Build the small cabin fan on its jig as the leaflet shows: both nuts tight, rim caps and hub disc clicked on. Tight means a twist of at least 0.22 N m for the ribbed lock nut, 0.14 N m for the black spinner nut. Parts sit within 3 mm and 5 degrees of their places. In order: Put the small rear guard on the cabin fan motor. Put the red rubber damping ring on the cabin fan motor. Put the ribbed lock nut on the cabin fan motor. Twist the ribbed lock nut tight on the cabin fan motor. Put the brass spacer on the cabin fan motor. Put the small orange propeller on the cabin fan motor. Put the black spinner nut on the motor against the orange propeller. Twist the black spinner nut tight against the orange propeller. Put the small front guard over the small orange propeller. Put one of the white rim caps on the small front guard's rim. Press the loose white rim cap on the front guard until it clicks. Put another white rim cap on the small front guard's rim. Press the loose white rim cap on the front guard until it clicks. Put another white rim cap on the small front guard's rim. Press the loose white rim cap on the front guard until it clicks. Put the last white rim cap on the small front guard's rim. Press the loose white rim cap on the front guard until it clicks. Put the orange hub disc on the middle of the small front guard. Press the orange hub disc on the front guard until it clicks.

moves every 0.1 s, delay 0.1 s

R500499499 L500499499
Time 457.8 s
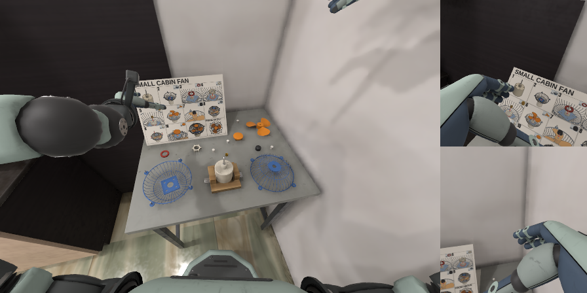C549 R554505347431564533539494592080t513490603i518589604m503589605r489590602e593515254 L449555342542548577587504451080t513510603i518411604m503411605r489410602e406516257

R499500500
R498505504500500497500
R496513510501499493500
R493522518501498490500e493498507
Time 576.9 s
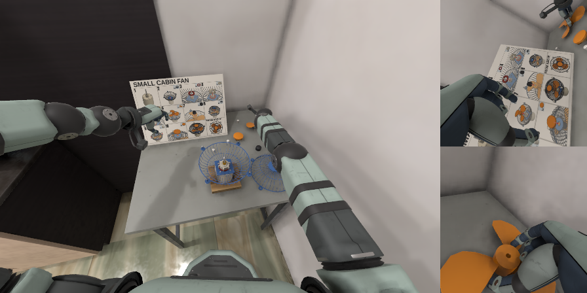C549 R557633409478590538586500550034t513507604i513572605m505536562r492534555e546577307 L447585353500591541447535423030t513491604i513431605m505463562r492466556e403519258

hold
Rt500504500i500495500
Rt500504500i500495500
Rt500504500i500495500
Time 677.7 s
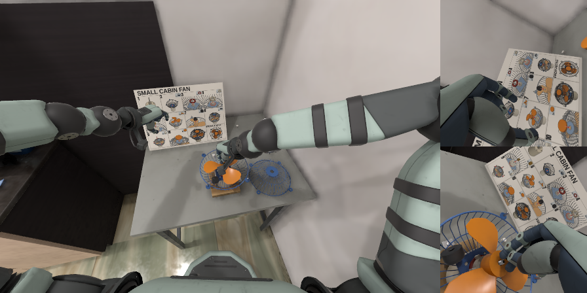C549 R503608329500600500453500588000t513547600i520542604m504534601r492536547e566520282 L447585353500591541447535423030t513491604i513432605m505463562r492466556e403519259

R500499499501528500500
R501500499501525500500
R501500499501514500500
R501499499
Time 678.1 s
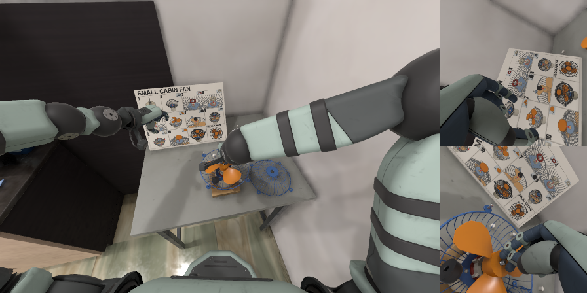C549 R504609329501600500491500600000t513547600i520542604m504534601r492536547e552517281 L447585353500591541447535423030t513491604i513431605m505463562r492466556e403519259

hold
hold
hold
R500502499499500501500
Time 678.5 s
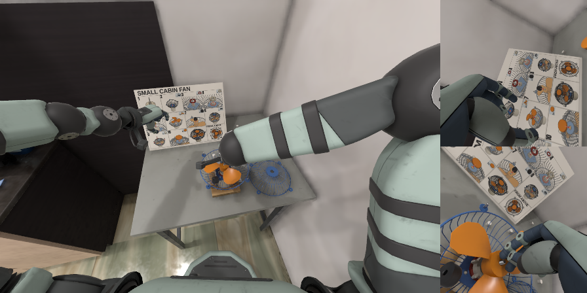C549 R504608329500600501494499600000t513547600i520542604m504534601r492536547e551516280 L447585353500591541447535423030t513491604i513432605m505463562r492466556e403519259

R499503498t502508495i498496498m500501500r500500501
R500502498t501490502i499506501m500514504r500499504
R501501498500498500500t501479504i500513502m500522505r500500506
R501500499500488500500t500474504i501514501m500525505r500498506e516505505
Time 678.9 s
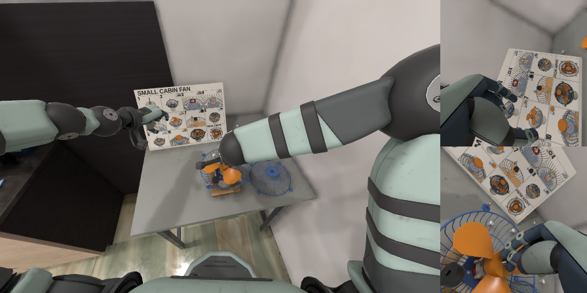C549 R503609329500600500494500600000t513546600i520544604m504535600r492536548e551517281 L447585353500591541447535423030t513491604i513431605m505463562r492466556e403519259

R501499499500476500500r500499505
R502501499499462501500t498481502i500508500m501520504
R502500499499451501500t499491501m501507501
R502499499500445501500m501502500
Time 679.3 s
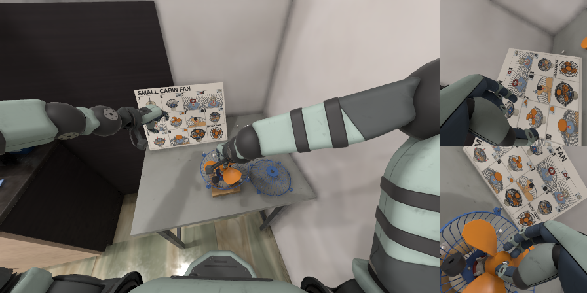C549 R503609328500600499463501593024t513522604i521558605m504559605r492534555e563519283 L447585353501591541447535423030t513491604i513431605m505463562r492466556e403519259

R501499499501443501500t500499500
R501499499501442502500
R501499499500442502500e505520515
R501499499500443501500
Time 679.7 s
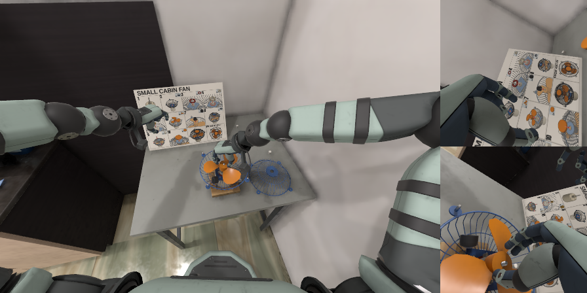C549 R503610328500600499407501536031t512518604i520561605m505562605r492534556e577528286 L446585353500591541447535423030t513491604i513431605m505463562r492466556e402519259

R501499499500443501500
R501500498500442500500
R501500498500444500500
R501499498500453501500
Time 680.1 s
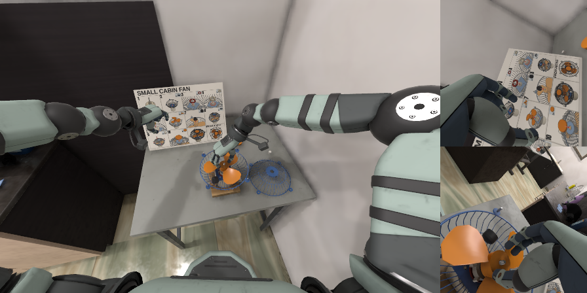C549 R503610328500600499411500455031t513518604i520561605m505562605r492534556e568533293 L447585353500591541447535423030t513491604i513432605m505463562r492466556e402519259

R501499498500465500500
R502499498500481500500
hold
R502500499500499500500
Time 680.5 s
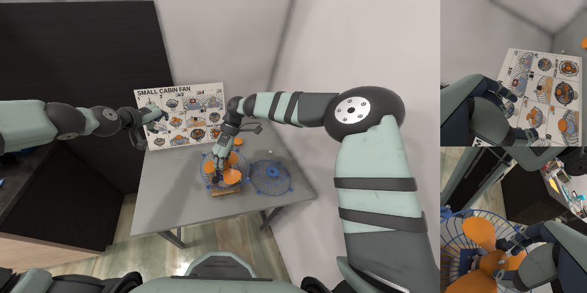C549 R504609328500600500445500416031t513518604i520561605m505562605r492534556e555534296 L447585353501591541447535423030t513491604i513431605m505463562r492466556e403519258

R501500499
hold
Rt500501500i500498500m500499500
R501498498500501500500t500505500i500495500m500495500
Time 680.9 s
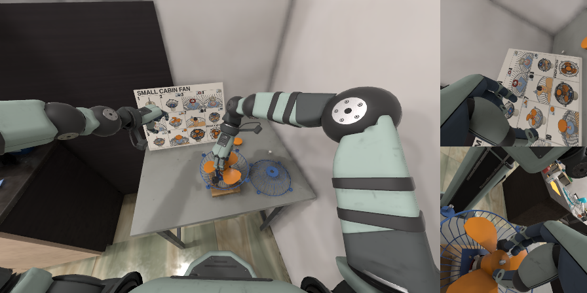C549 R504610328500600500446500416031t513518604i520561605m505562605r492534556e554535296 L447585353500591541447535423030t513491604i513431605m505463562r492466556e403519259

R502497497500502500500i500495500
R502497498t500505500i500495500m500495500
Rt500504500i500494500m500495500
Rt500504500i500495500m500495500
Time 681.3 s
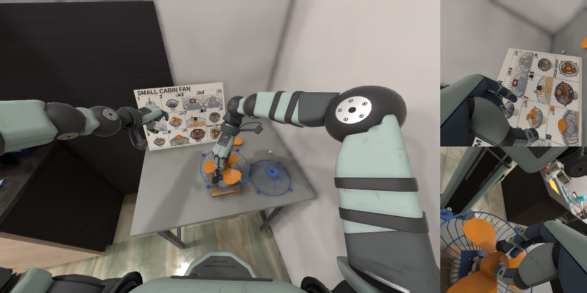C549 R504609328500600499445500417021t513522604i520556605m505557605r492534556e555534296 L447585353500591541447535423030t513491604i513431605m505463562r492466556e403519259

Rt500504500i500494500m500495500
Rt500504500i500494500m500495500
Rt500504500i500494500m500495500
Rt500504500i499494500m500495500
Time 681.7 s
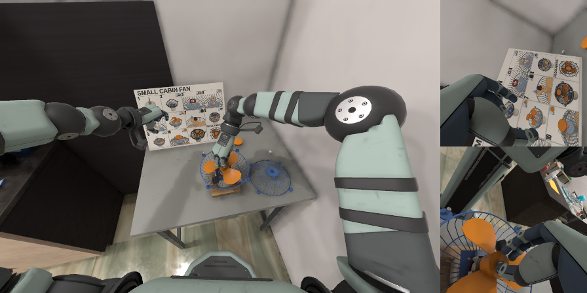C549 R504609328500600499445500417010t513527604i520549606m505551605r492534556e555534296 L447585353500591541447535423030t513491604i513431605m505463562r492466556e403519259

Rt500504500i499495500m500495500
Rt500504500m500495500
R501499499500505500500m500495500
R501499499500516500500t500506498i499496498m500498498r500500499
